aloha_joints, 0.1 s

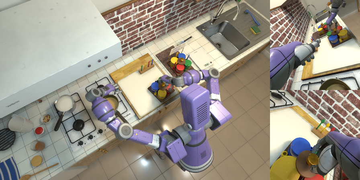R joints 109 46 -76 127 58 -87 69, 474 -96 141, 0 0 -100, 99 14 0, 26, tips 9 26 124, 24 68 125, 6 67 124, -10 43 56. L joints 148 47 -119 46 -30 91 109, 557 332 300, 0 -10 -100, -31 95 -9, 0, tips 65 -95 80, 23 -80 105, 5 -84 111, -13 -79 106. Torso joints 442. Base. Camera 96 435 1411, 33 -21 -92, -53 -85 1
[2.577, 0.824, -2.085, 0.807, -0.527, 1.592, 1.904, 0.00, 0.065, -0.095, 0.080, 0.023, -0.080, 0.105, 0.005, -0.084, 0.111, -0.013, -0.079, 0.106, 1.906, 0.810, -1.331, 2.212, 1.014, -1.527, 1.213, 0.27, 0.009, 0.026, 0.124, 0.024, 0.068, 0.125, 0.006, 0.067, 0.124, -0.010, 0.043, 0.056, 0.442, 0.000, 0.000, 0.000]

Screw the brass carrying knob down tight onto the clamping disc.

[2.576, 0.824, -2.085, 0.805, -0.526, 1.593, 1.903, 0.00, 0.065, -0.095, 0.080, 0.023, -0.081, 0.105, 0.005, -0.085, 0.111, -0.014, -0.078, 0.106, 1.917, 0.716, -1.347, 2.199, 0.966, -1.726, 1.475, 0.13, 0.012, 0.026, 0.124, 0.024, 0.069, 0.125, 0.006, 0.068, 0.124, -0.010, 0.042, 0.056, 0.442, 0.000, 0.000, 0.000]
